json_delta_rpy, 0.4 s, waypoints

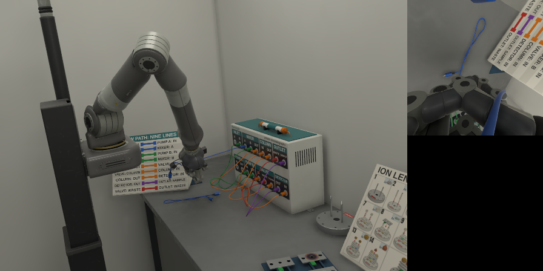R 400 42 126, 17 54 -82, -12 84 53, 0, tips 0 -13 172, 30 -49 53, 0 0 182, -30 -50 53. Base. Camera -117 -1414 689, 36 90 -25, 91 -39 -11

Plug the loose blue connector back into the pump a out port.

{"arm": {"position": {"x": -1.7, "y": 1.3, "z": 0.9}, "rotation": {"roll": -0.5, "pitch": 0.1, "yaw": 0.0}, "thumb": {"thumb_x": 0.0, "thumb_y": 18.0, "thumb_z": -6.0}, "index": {"index_x": 0.0, "index_y": 56.3, "index_z": -30.3}, "middle": {"middle_x": 0.0, "middle_y": 9.3, "middle_z": -159.9}, "ring": {"ring_x": 0.0, "ring_y": 37.7, "ring_z": -28.7}}}
